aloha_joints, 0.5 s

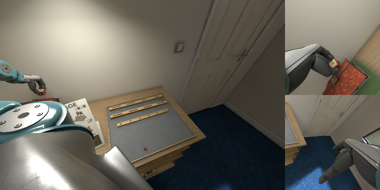R joints 76 52 -57 134 -123 100 -111, 429 -200 308, 0 0 -100, 100 0 0, 96, tips 15 -12 123, 21 106 124, 4 106 125. L joints 88 134 -95 73 96 -44 -9, 22 823 241, -11 7 -99, -59 -81 1, 17, tips 15 -30 124, 22 -62 125, 5 -62 126. Torso joints 374. Base. Head 43 41. Camera 108 57 618, 55 51 -66, 68 -73 0
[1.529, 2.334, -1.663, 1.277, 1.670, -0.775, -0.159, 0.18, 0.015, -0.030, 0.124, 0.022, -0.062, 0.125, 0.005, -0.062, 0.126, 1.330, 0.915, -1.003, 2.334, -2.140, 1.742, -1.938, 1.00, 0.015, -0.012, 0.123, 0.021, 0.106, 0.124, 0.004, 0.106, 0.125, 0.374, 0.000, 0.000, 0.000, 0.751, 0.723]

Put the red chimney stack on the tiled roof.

[1.570, 2.308, -1.716, 1.086, 1.670, -0.763, -0.158, 0.02, 0.017, -0.043, 0.121, 0.021, -0.053, 0.123, 0.005, -0.057, 0.124, 1.330, 0.915, -1.003, 2.335, -2.140, 1.742, -1.938, 1.00, 0.015, -0.012, 0.123, 0.021, 0.106, 0.124, 0.004, 0.106, 0.125, 0.374, 0.000, 0.000, 0.000, 0.749, 0.722]
